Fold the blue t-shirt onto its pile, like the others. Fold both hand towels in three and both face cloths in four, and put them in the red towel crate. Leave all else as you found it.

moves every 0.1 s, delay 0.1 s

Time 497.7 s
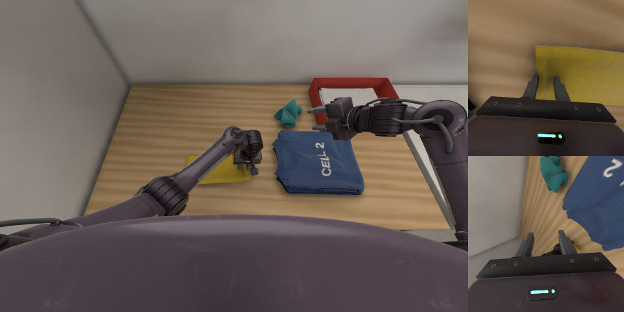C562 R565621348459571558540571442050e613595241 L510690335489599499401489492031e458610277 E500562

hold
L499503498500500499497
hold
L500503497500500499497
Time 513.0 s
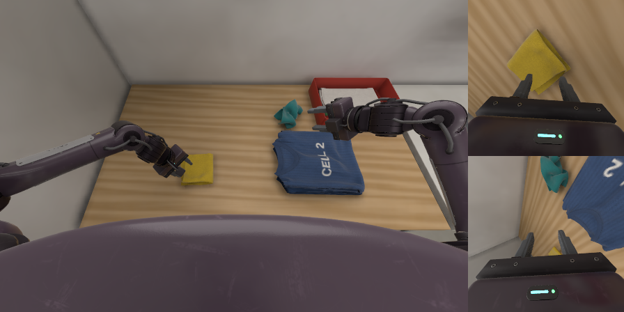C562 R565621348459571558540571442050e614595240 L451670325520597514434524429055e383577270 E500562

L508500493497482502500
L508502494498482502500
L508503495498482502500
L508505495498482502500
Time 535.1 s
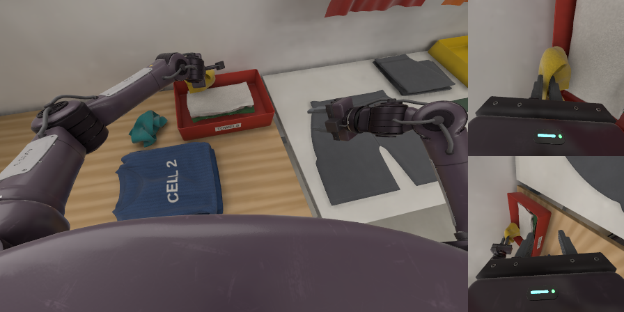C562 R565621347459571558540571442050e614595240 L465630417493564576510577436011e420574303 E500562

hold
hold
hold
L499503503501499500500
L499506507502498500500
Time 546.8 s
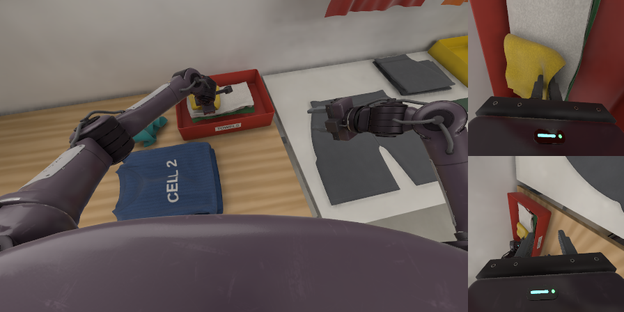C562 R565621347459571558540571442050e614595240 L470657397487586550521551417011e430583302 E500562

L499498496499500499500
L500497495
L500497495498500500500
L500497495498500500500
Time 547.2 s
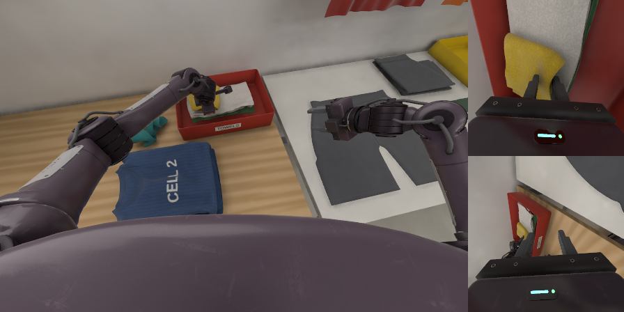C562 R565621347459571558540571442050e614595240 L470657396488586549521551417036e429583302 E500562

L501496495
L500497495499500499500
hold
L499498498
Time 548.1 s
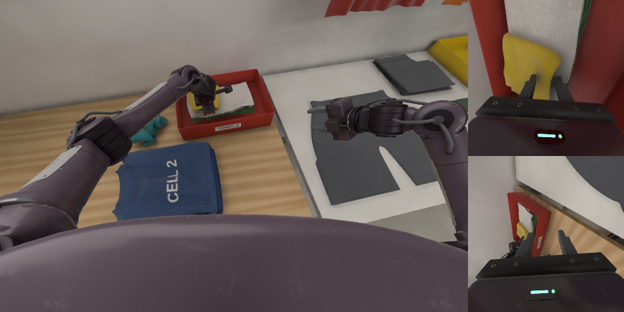C562 R565621347459571558540571442050e614595240 L470656395488587547522549415040e429583302 E500562

L502487490497500499500
L500486493497501498500
L499484497498502498500
L497483499499502498500
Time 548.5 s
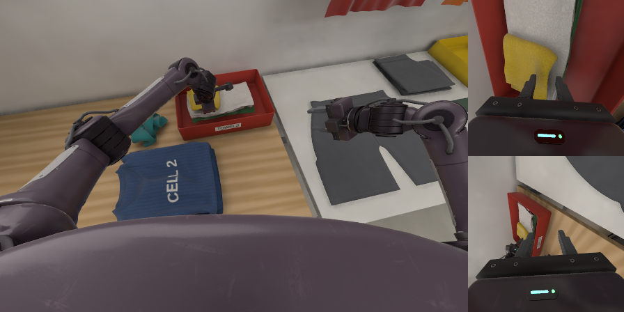C562 R565621348459571558540571442050e614595240 L471651391490590543522544413040e428583302 E500562

L496482499499502497500e496491504
L496480499499502497500
L496480500499503497500
L496480500499504497500
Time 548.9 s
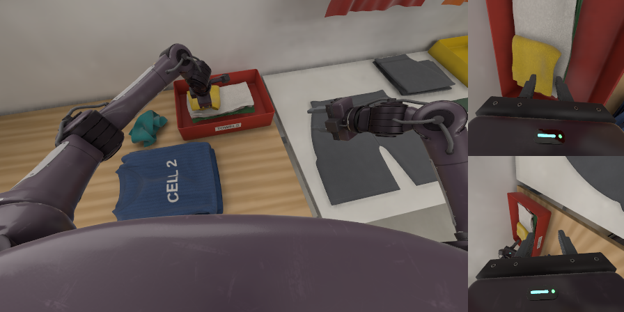C562 R565621347459571558540571442050e614595240 L470643391495591542521542412040e425580303 E500562

L495482501500504497500
L495483502500505497500
L494484503500505497500
L495484503501505497500
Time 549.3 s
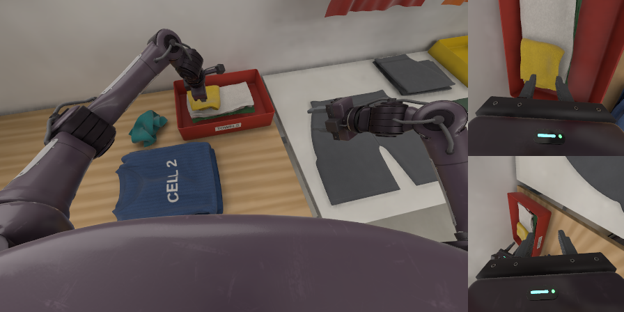C562 R565621348459571558540571442050e614595240 L469635392502591541516540410040e422577303 E500562

L495486503501504497500
L494488504500503498500
L496492502500502499500
hold
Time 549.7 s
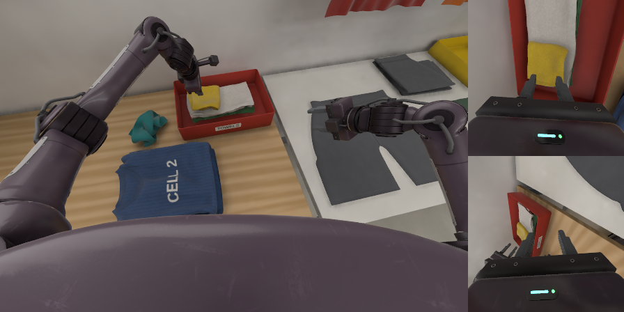C562 R565621348459571558540571442050e614595240 L467629395508591542512540409040e420575303 E500562

hold
hold
hold
L496501493505501500500
L492503488510502501500
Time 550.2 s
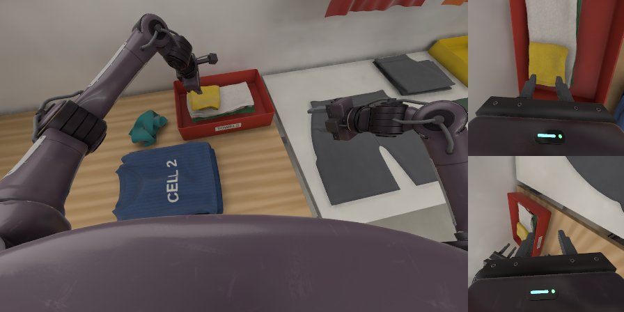C562 R565621347459571558540571442050e614595240 L466628395508590543511542410040e420574303 E500562

L489504484512501501500
L490503483513501501500
L490504482514502501500
L491505483514503501500
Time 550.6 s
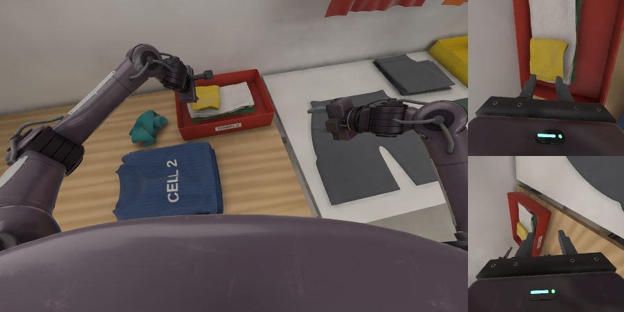C562 R565621347459571558540571442050e614595240 L463630388508581559509558419040e406581293 E500562

L491504484513502501500
L493503486511501501500
L496502491506501500500
hold
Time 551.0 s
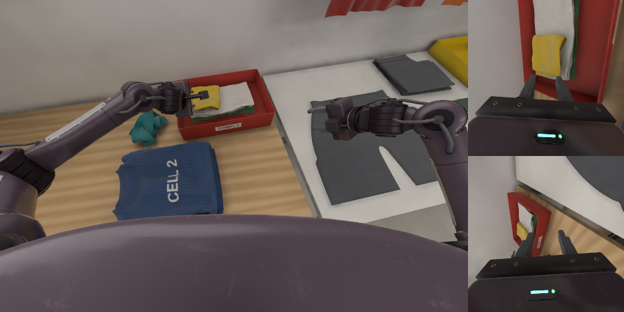C562 R565621348459571558540571442050e614595240 L459633382508570571505571430040e394583282 E500562

hold
hold
L499499499
hold
L493496496499501501505
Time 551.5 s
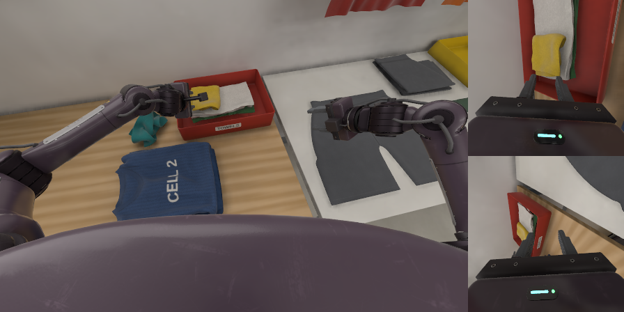C562 R565621348459571558540571442050e614595240 L459633382509569572505572430040e393582280 E500562

L482492492497502501500
L473489489496503501500
L468490486495503501500
L466491486494503502500
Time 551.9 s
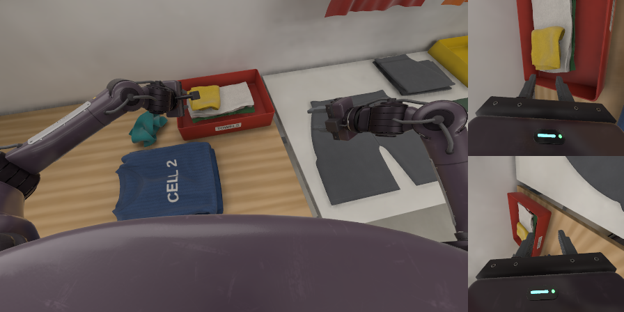C562 R565621348459571558540571442050e614595240 L452630379510572569502569428045e388580277 E500562

L464493487493504502500
L463494488493504501500
L462496488493504502500
L461497488493505502500
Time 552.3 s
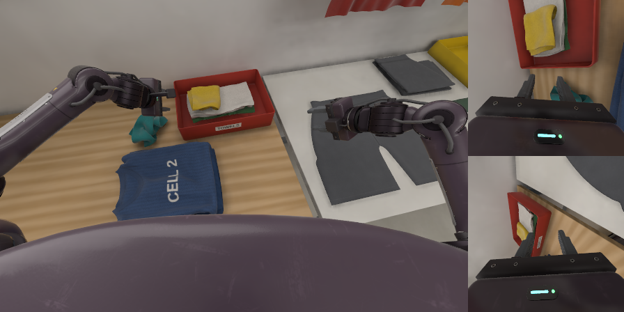C562 R565621348459571558540571442050e614595240 L437627374512578561497562421045e382573271 E500562

L461499489492505503500
L460502490491505503500
L461506491491505503500
L462509491491505504500
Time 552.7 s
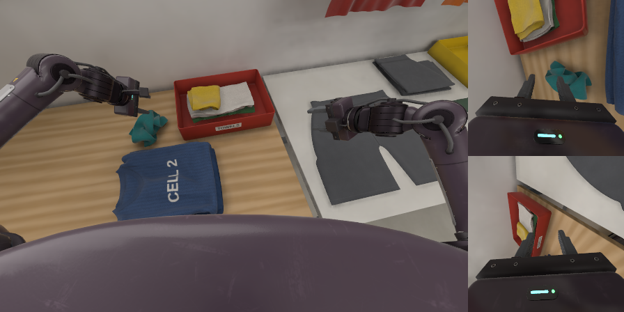C562 R565621348459571558540571442050e614595240 L420627369513586550488551415045e378568268 E500562

L464512491491506504500
L465513492491505504500
L467514493492505504500
L469515494493505504500
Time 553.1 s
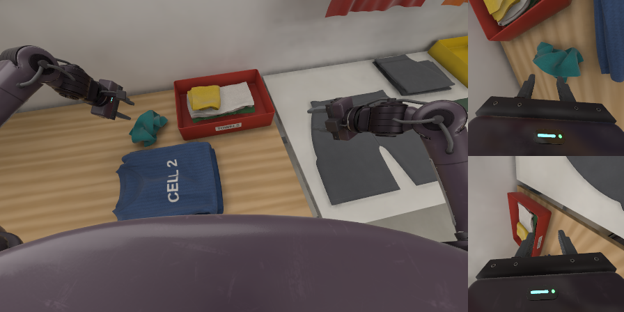C562 R565621348459571558540571442050e614595240 L403632366511592537478538410045e378566269 E500562

L471516494493504503500
L479511496495502502500
hold
L499500499499500501500
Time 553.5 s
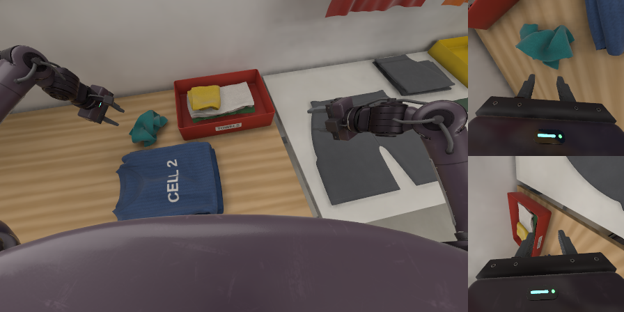C562 R565621348459571558540571442050e614595240 L391639364509596527471528408045e380566272 E500562

hold
hold
hold
hold
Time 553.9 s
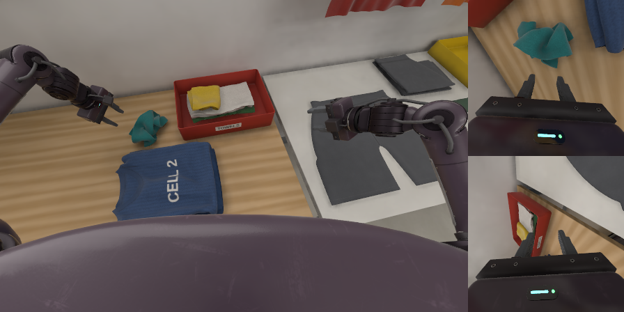C562 R565621348459571558540571442050e614595240 L390639364508596526471527408045e380566273 E500562

hold
L502499499
hold
hold
hold
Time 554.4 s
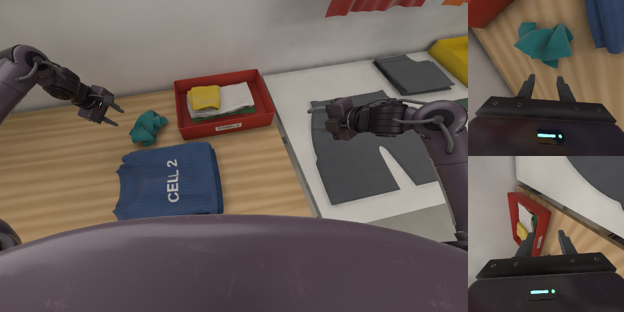C562 R565621348459571558540571442050e614595240 L391639364508596526471527408045e380566273 E500562

L497503497499499496490
L494508496496497491500
L492511495495496489500
L492513495494496488500
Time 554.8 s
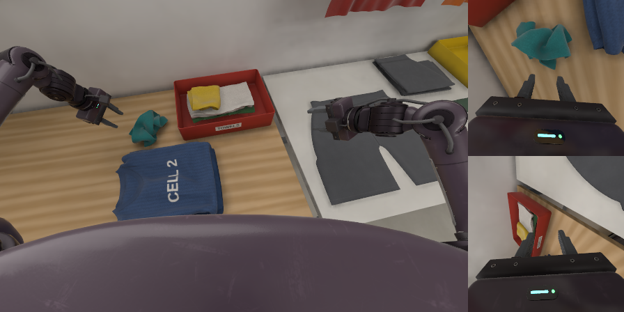C562 R565621348459571558540571442050e614595240 L389641364516596522476526406044e381567274 E500562

L492514494494496487500e514497523
L493512494494496487500e520494528
L494508495495497491500e522494527
L498506496497498495500e519496523
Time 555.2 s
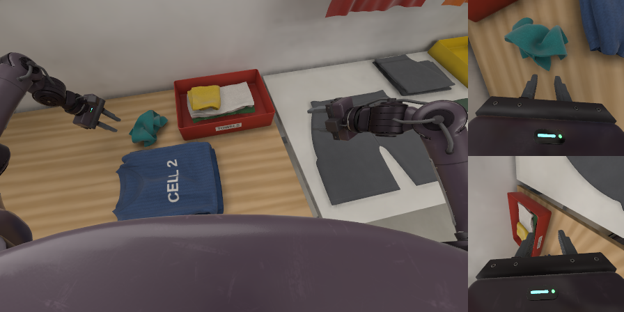C562 R565621348459571558540571442050e614595240 L385647361533593515486520403035e387566283 E500562

L498503497498498497500e519496520
L501506495498498496500e519497520
L502508495498498496500e519498518
L497502497499498497500e519498517
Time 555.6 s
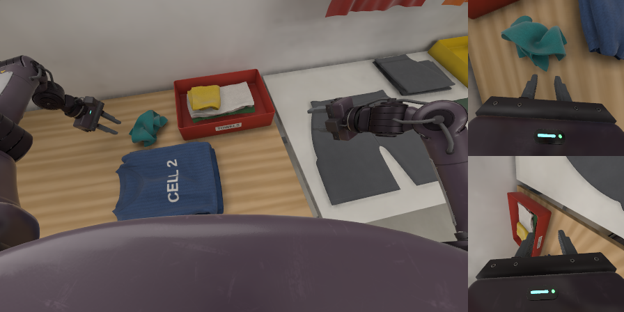C562 R565620348459571558540571442050e614595240 L384651361539591513490518402035e395564291 E500562

L492497501500498497500
L494501497498498495500e500496501
L497506491496498493500e501504500
L498505492497499495500e506509502
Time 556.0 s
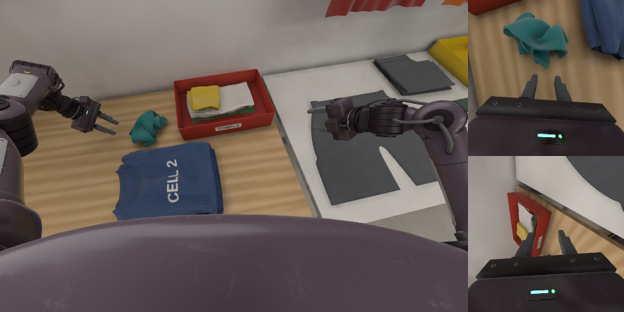C562 R565621348459571558540571442050e614595240 L381652360545589511494515401035e398563295 E500562

L500501496499500498500
hold
hold
hold
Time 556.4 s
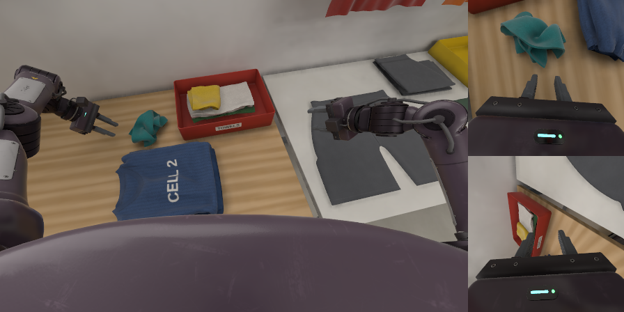C562 R565620348459571558540571442050e614595240 L381652360548587510495514401035e400565296 E500562

hold
L502499497
hold
hold
hold
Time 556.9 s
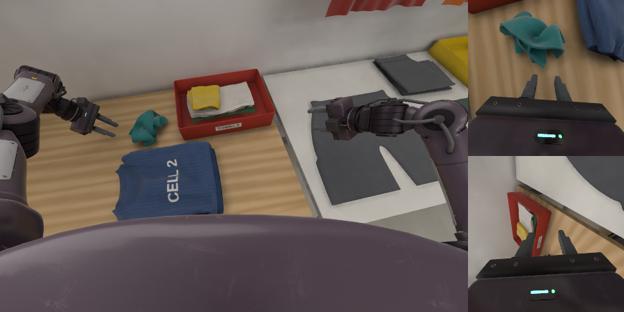C562 R565620348459571558540571442050e614595240 L381652359548587510495514401035e399564295 E500562

L502498498
L503499498 B500501500
L503499498 B499502499
L503499497 B499504498
L503499497 B499504498
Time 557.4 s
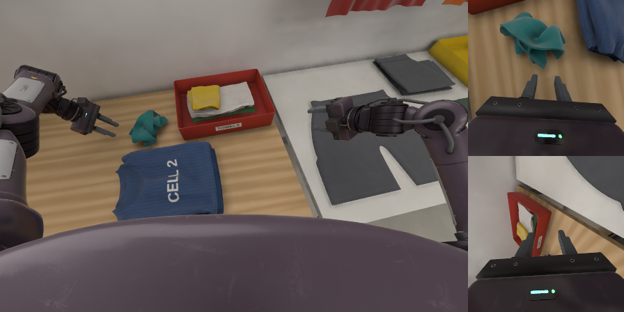C562 R565620348459571558540571442050e614595240 L382652359548587510495514401035e399564295 E500562

L503499498500499500500 B498505499
L505499498 B498506498
L506498498 B498507497
L506499498 B498507497
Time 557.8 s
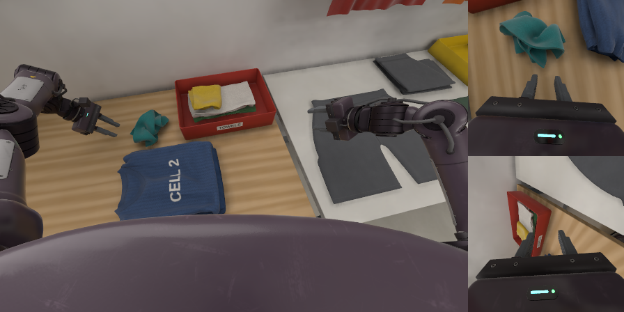C562 R565620348459571558540571442050e614595240 L383652360547587510496514401035e399564295 E500562

L506499498500499500500 B497508497
L506499497 B497509497
L507499498 B497510496
L508499498500499500500 B497510496
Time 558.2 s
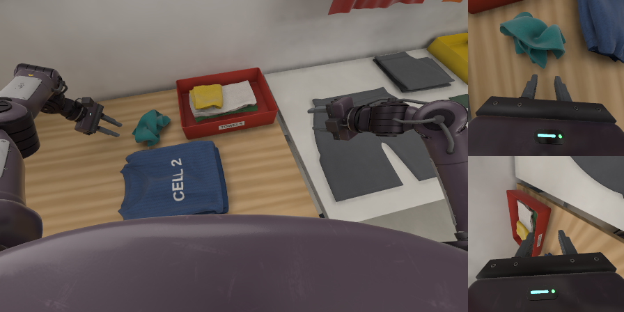C562 R565620348459571558540571442050e614595240 L385652360547587511497514401035e398564295 E500562

L509499498e502502500 B496511496
L509498498e502502500 B496512495
L510498498501499500500e499504499 B496512495
L510499497e495505496 B496512495
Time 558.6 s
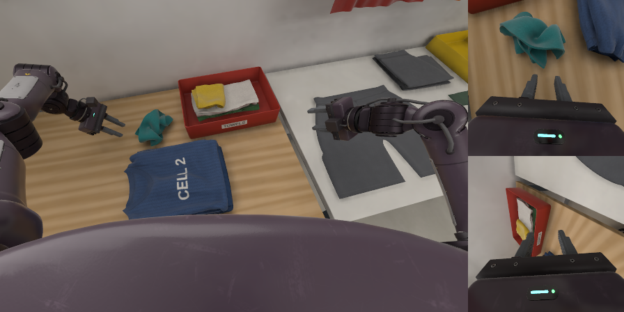C562 R565621348459571558540571442050e614595240 L388653360547587511498514401035e398565294 E500562

L510499497500499500500e494504494 B496513495
L510499497e491504492 B496514494
L510499497500499500500 B495515494
L510498499 B495515494
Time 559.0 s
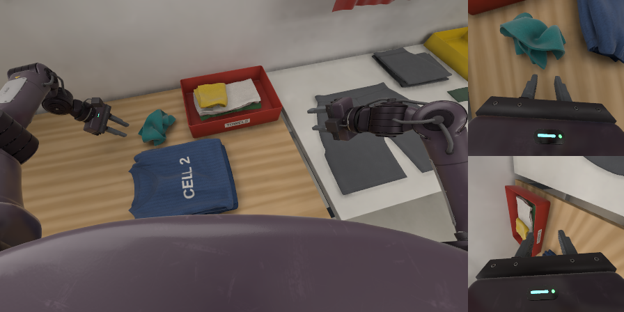C562 R565621348459571558540571442050e614595240 L392653360547588512499514401035e394567291 E500562

L511498499500499500500 B495515494
L512499499500498500500 B495515494
L511498499 B495516494
L511498498500499499500 B495516494
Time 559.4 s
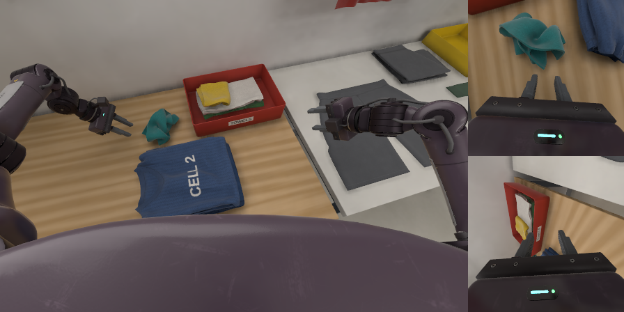C562 R565621348459571558540571442050e614595240 L397653360546588513501514401035e390568286 E500562

L511499499500499499500 B495516494
L511500499500499500500 B495516494
L511499500500499500500 B495516493
L511498500500499500500 B495516493
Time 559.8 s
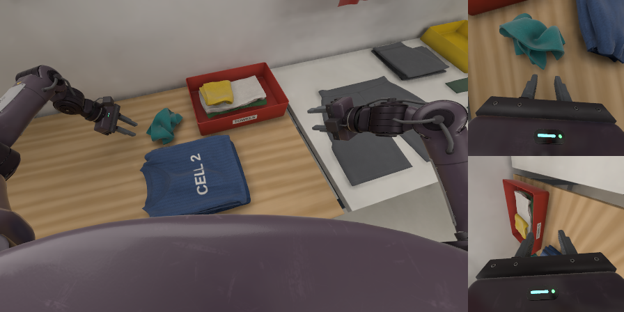C562 R565621348459571558540571442050e614595240 L401653360547587513503513401035e388569283 E500562

L511499499500498500500 B495516494
L510499499 B495516494
L510499500501499500500 B495516494
L511499500 B495516494
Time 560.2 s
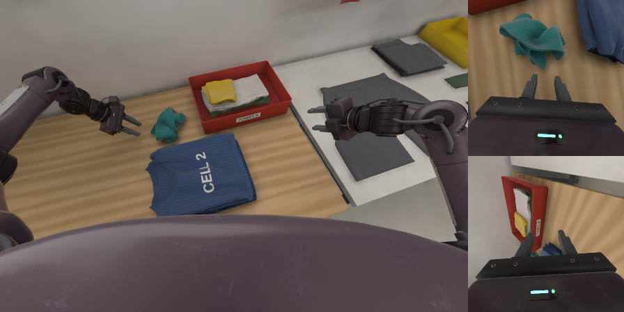C562 R565621348459571558540571442050e614595240 L406652361546587514505513401035e387570281 E500562

L510499500500499500500 B495515494
L510499500 B495515494
L511499500500499500500 B495515494
L510499500500498500500 B496514494
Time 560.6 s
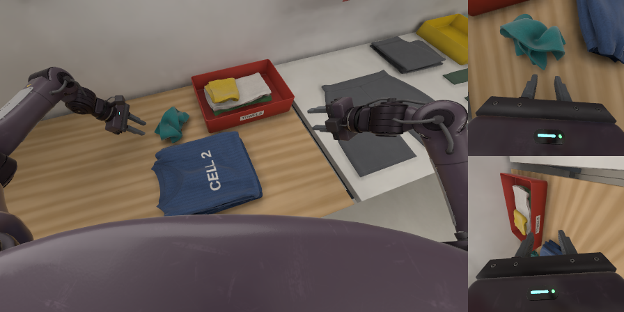C562 R565621348459571558540571442050e614595240 L410652361546587515506514401035e387571280 E500562

L508499500 B496514494
L509499500 B496513495
L509499500500499500500 B496513495
L508499499 B496512495
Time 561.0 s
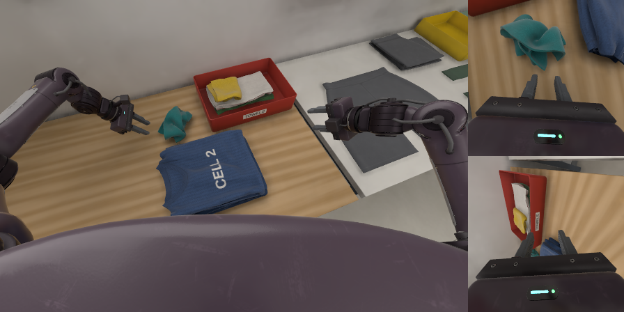C562 R565621348459571558540571442050e614595240 L414652362546587516508514401035e387572279 E500562

L508499500 B496512495
L507499500501499500500 B496511496
L507499500 B496510496
L506499499500499500500 B497510496
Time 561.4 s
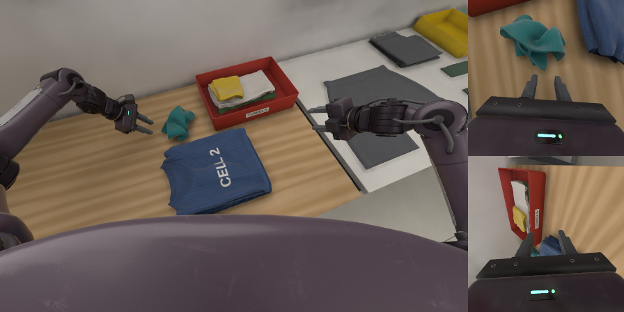C562 R565621348459571558540571442050e614595240 L417652363546587517510514401035e386573279 E500562

L507498500 B497509496
L506499500 B498508497
L505499500 B498507497
L505499500500499500500 B498507498
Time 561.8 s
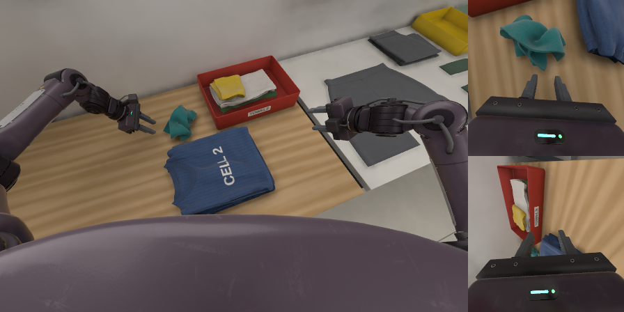C562 R565621348459571558540571442050e614595240 L420652363545587517511514402035e387573279 E500562

L504499499 B498506498
L503499498 B498505498
L502499499 B499504498
L503499499 B499503499
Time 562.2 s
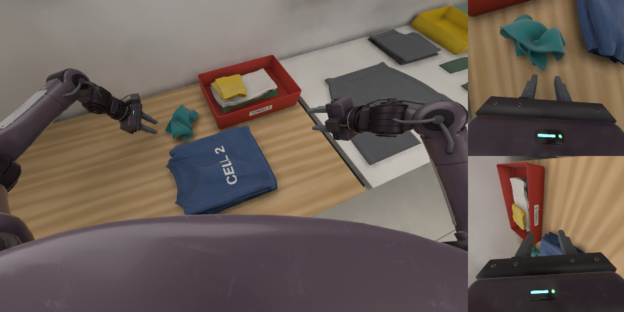C562 R565621348459571558540571442050e614595240 L421652363545587517512514402035e387573279 E500562

hold
B500501499
L501499499
hold
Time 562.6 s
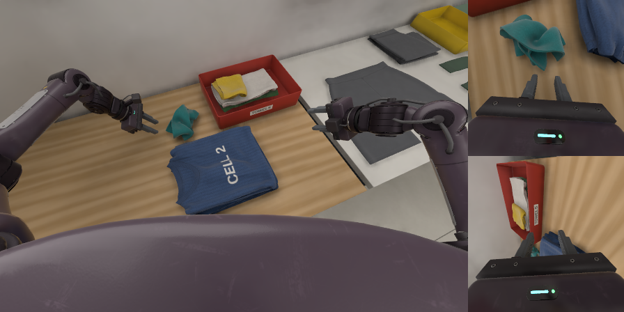C562 R565621348459571558540571442050e614595240 L422652363545587517512514402035e387574279 E500562

hold
L501500499499497498500
L501501499498495496500
L502503499497493494500
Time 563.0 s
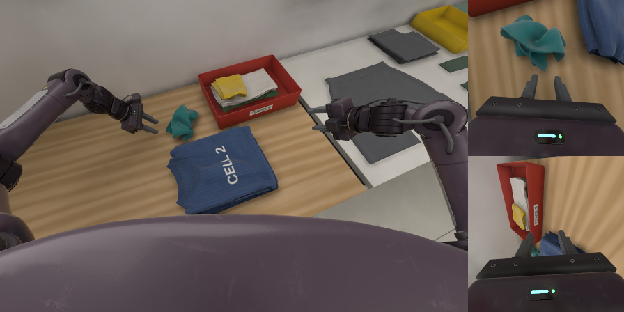C562 R565621348459571558540571442050e614595240 L422653363546587518513513402035e387574279 E500562

L502503500496492494500
L502503499496492494500
L502503499496492493500
L501503499496492493500
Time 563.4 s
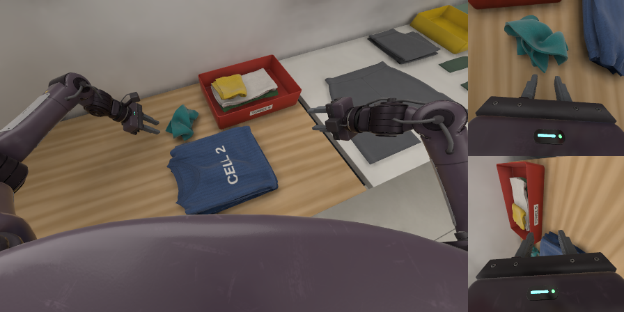C562 R565621348459571558540571442050e614595240 L423654364552584518525506403035e388576279 E500562

L501503500496491493500
L502503500496491493500
L502503499496492494500
L502503499497492494500
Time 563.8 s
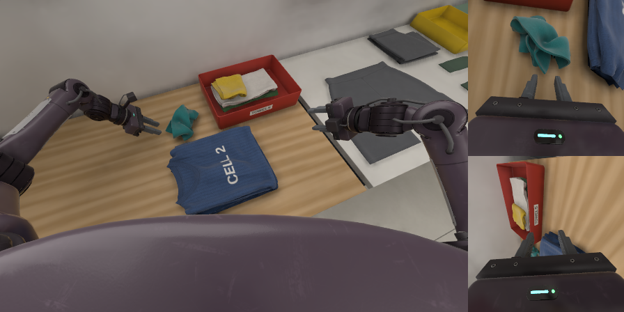C562 R565621348459571558540571442050e614595240 L423656364558579520538496408035e389578279 E500562

L502502499497492494500
L501503499497493494500
L501502500497494495500
hold
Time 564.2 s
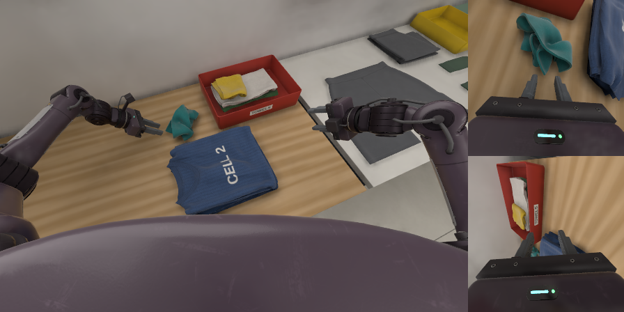C562 R565621348459571558540571442050e614595240 L424657364563574523548487413035e390580278 E500562

L501499499500499499500
hold
L501499498500500500500
hold
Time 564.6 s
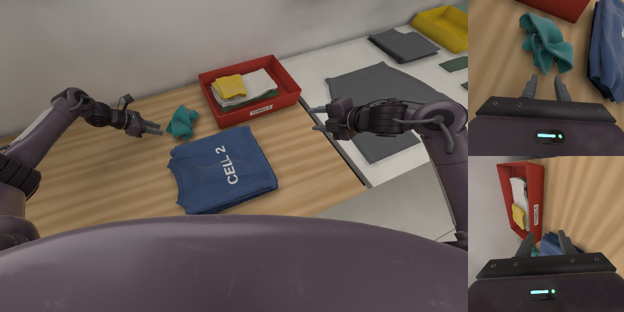C562 R565621348459571558540571442050e614595240 L424658364564573524550485415035e390581278 E500562

L503501500500499499500
L505502501500499498500
L506503502499499498500
L506503502499498498500
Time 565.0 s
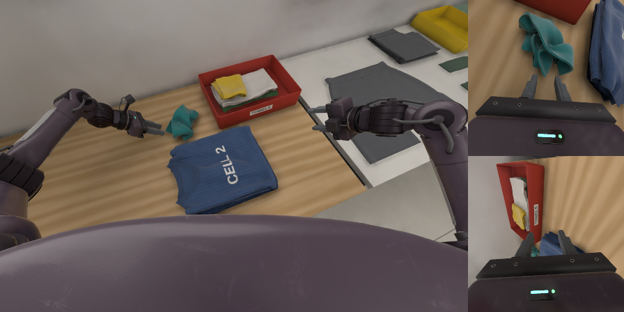C562 R565621348459571558540571442050e614595240 L425659365565572524551483416035e391582278 E500562

L507504502500498497500
L507505501500498497500
L506504502500499497500
L506503503499499498500
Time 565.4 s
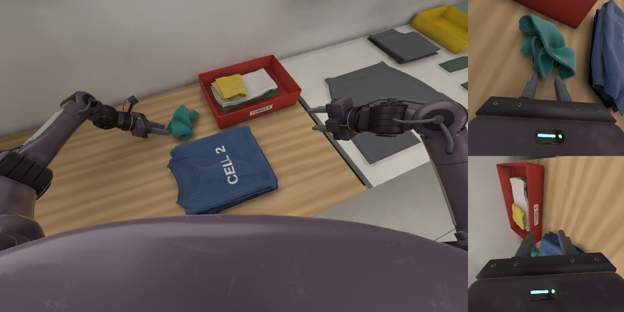C562 R565621348459571558540571442050e614595240 L428661366567570526552480417035e393583280 E500562

L507503503499499499500
L507504502500500499500
L507503501500500499500
L505501501
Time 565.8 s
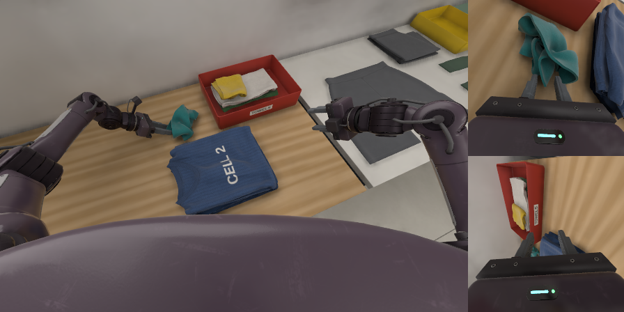C562 R565621348459571558540571442050e614595240 L431663368569568525552478418035e397584283 E500562

L503500500500500499500
hold
hold
hold
